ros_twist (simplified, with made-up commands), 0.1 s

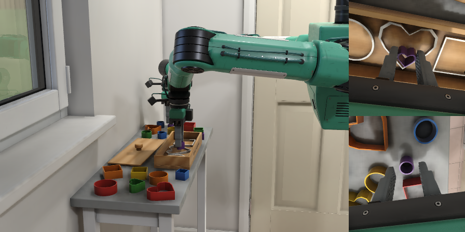R 663 -323 46, 0 0 -100, 0 -100 0, 37. L 566 1 48, 1 0 -100, 1 -100 0, 28. Base. Camera 296 1447 484, 19 -96 -23, -98 -19 -1

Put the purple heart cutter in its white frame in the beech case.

right_twist: {linear: {x: -0.008, y: 0.003, z: -0.016}, angular: {x: 0.00, y: 0.00, z: 0.00}}
right_gripper: {position: 0.037}
left_twist: {linear: {x: 0.009, y: -0.003, z: -0.010}, angular: {x: 0.00, y: 0.00, z: 0.00}}
left_gripper: {position: 0.018}
cmd_vel: {linear: {x: 0.000, y: 0.000}, angular: {z: 0.00}}
